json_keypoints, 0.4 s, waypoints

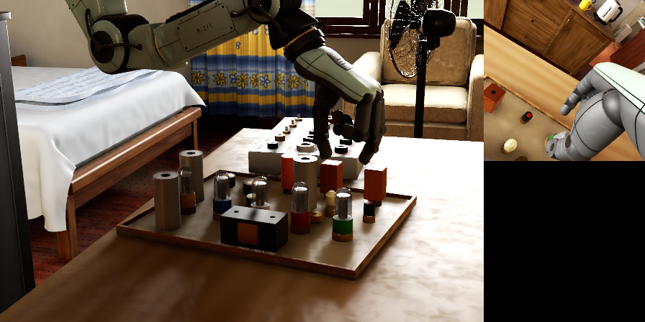R 746 -194 135, -1 0 -100, 98 -18 -1, 29, tips 20 18 149, 21 81 150, 8 53 90, -13 48 79. Camera 911 -1252 433, -29 91 -28, 95 30 -2
{"arm": {"points": [747.4, -193.8, 255.0, 721.5, -189.4, 135.3, 770.1, -198.1, 134.7], "thumb": [19.7, 18.3, 148.7], "index": [20.6, 80.8, 150.1], "middle": [8.3, 52.9, 90.2], "ring": [-13.4, 48.1, 79.5]}}

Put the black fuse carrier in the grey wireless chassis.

{"arm": {"points": [774.6, -160.6, 210.7, 757.3, -156.7, 90.8, 791.2, -164.3, 90.7], "thumb": [19.6, 29.1, 147.7], "index": [21.4, 73.0, 149.1], "middle": [8.3, 52.9, 89.2], "ring": [-13.4, 48.1, 79.4]}}
